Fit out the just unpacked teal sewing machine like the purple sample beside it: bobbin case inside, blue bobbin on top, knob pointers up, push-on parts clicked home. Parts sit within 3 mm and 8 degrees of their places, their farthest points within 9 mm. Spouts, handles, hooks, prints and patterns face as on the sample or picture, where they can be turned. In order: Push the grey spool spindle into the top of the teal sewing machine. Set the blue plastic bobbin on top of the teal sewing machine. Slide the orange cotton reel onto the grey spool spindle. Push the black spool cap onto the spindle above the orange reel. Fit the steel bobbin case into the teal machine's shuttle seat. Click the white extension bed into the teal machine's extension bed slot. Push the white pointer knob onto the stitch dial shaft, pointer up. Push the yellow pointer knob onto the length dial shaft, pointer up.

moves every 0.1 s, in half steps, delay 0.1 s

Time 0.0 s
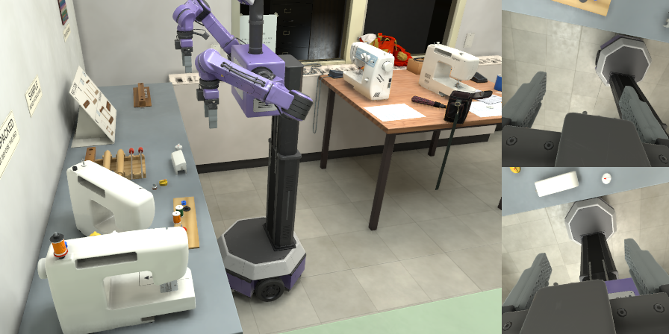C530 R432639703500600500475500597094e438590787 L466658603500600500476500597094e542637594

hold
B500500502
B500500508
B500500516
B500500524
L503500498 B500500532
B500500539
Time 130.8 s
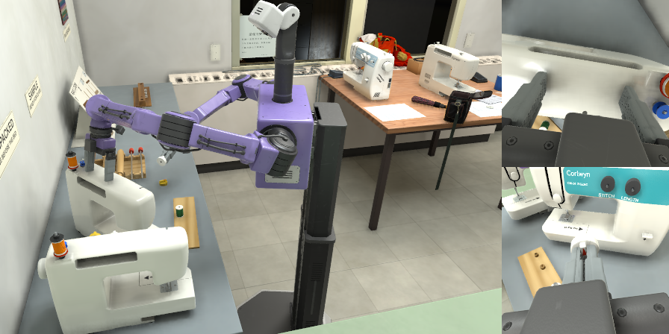C530 R419693590463532413407487535006e493658703 L379681544486597479420502561094e452622503

R408504384481534489500
R409508399487534490500
R415508417492530493500
R428506430495524494500
R446504446498516497500
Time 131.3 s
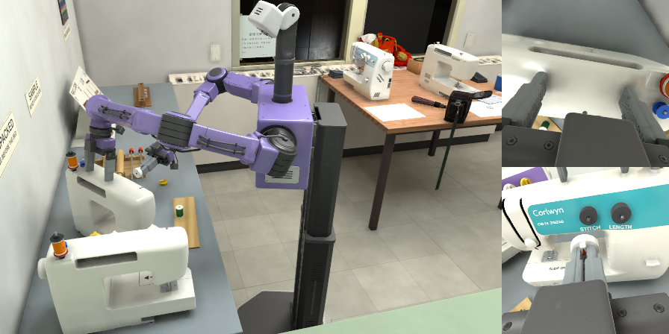C530 R403693569447525419416498555006e467645683 L379681544486597479420502561094e452622503

R463504458
R476504476
hold
hold
R494504495
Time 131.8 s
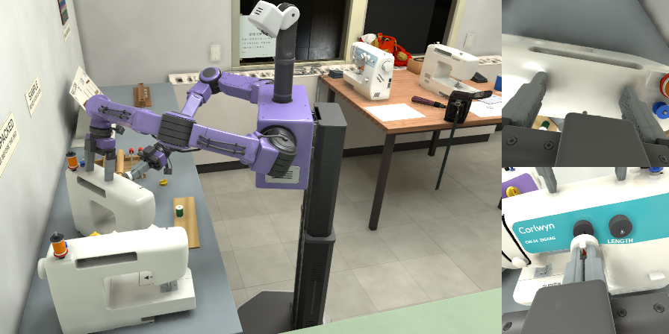C530 R398693563443525422419500559006e460642674 L379681544486597479420502561094e452622503

hold
hold
R492504496
R489504493
R489502489
R487502487
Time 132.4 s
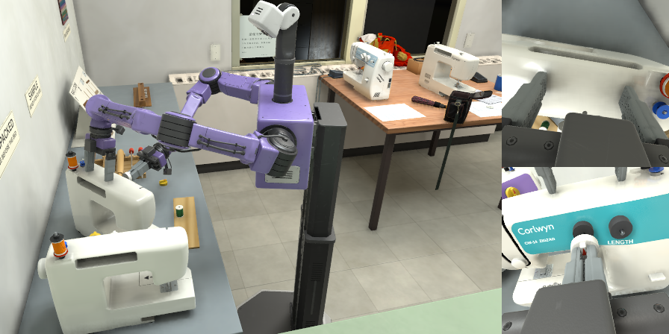C530 R397693563443525422419500559006e460642673 L379681544486597479420502561094e452622503

R486502485
R486502485
R486504485
R487504487
R487504487
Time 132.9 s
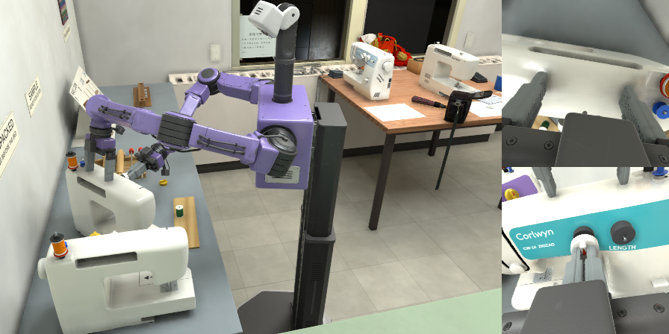C530 R396693560443525422419500559006e459642671 L379681544486597479420502561094e452622503

R487504487
R486504485
R485504484
R486504485
R485504484
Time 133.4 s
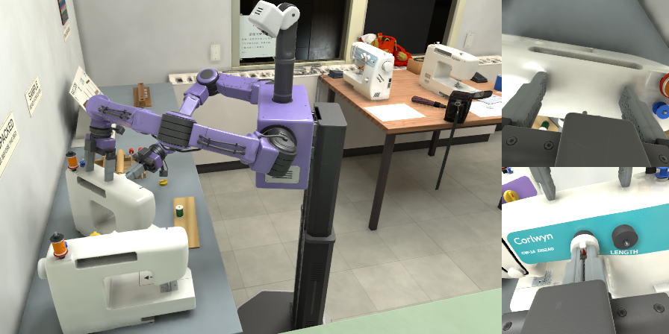C530 R395693559443525422419500559006e458643669 L379681544486597479420502561094e452622503

R482504481
R480504478
R478504474
R475504471
R489506493
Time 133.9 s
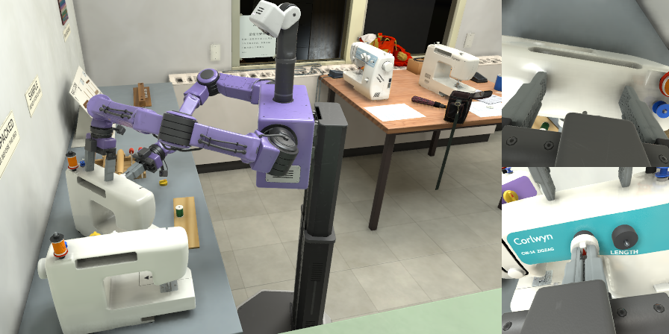C530 R395693559443525422419500559006e458643668 L379681544485597479421501561094e452622503

hold
hold
hold
hold
L496548498
R491506495500502497510
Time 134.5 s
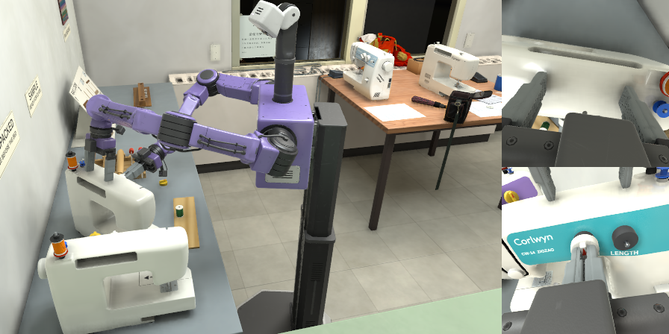C530 R394693558443524421419500559006e458643669 L379681544486597479421502561094e452622503

R491506495500502497509
hold
R501506504
R512506521503500498500
R520512555508500491500
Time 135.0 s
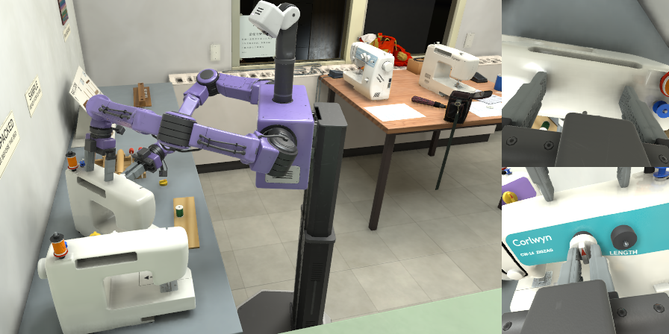C530 R394693559443525422419501559015e458643669 L379681544486597479421502561094e452622504

R524518590517500482511e535430549
R517528616525502473500e544408550
R506536632530504467500e545396536
R495544638535508463500
R491548639536510462500
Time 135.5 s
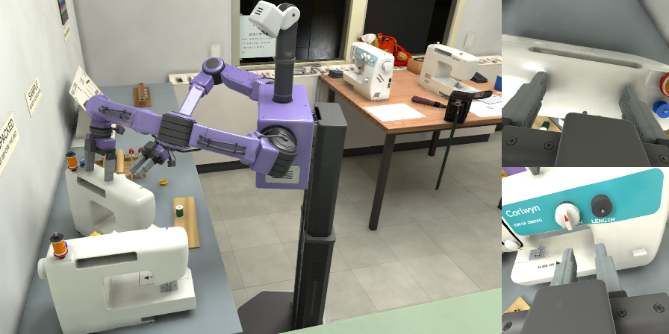C530 R399696575446539426420503560026e464631677 L379681544486597479421502561094e452622504

R489552635539512462500
R488554631537512463500
R490556627537514463500
R492558623537516463500
R498562621539520465500
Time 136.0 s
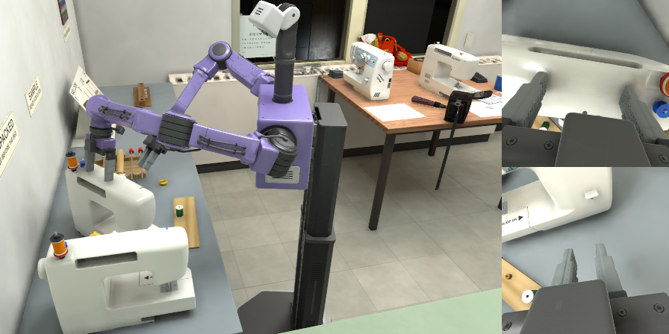C530 R399706602455568442426507567026e470616678 L379681544486597479421502561094e452622504

R504564619537520466500
R513570614537522466500
R520572611535524467500
R529576599534524469500
R535576587534524471500
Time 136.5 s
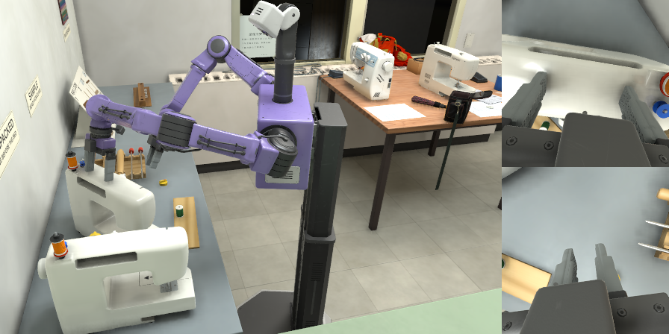C530 R401718625467588466437506578026e469609669 L379681544486597479421502561094e452622504

R533572565527520476500
R526564543522516480500
R516552523515512486500
R505542509
R497530502
